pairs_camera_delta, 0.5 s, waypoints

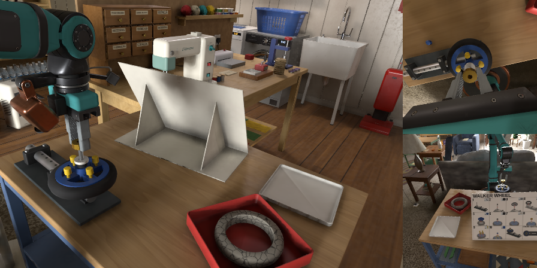R -266 17 625, -7 89 45, 78 33 -54, 31. Camera 488, 7 -89 -45

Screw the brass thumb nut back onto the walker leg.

position x=-1 y=+13 z=+6 grip=-31
